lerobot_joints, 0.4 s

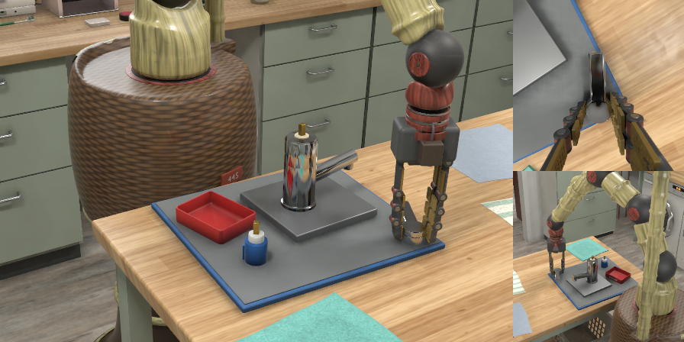R joints 4 28 28 86 0 37 41, 635 -41 39, 0 0 -100, 71 70 0, 38. Torso joints 253. Camera 1138 -1024 674, -58 68 -45, 76 65 2
{"j1.pos": 4.0, "j2.pos": 27.8, "j3.pos": 28.4, "j4.pos": 86.1, "j5.pos": 0.3, "j6.pos": 37.2, "j7.pos": 41.1, "grip.pos": 29, "t1.pos": 253.4}

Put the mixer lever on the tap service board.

{"j1.pos": 4.0, "j2.pos": 28.1, "j3.pos": 28.4, "j4.pos": 85.9, "j5.pos": 0.2, "j6.pos": 37.1, "j7.pos": 41.2, "grip.pos": 37, "t1.pos": 253.4}
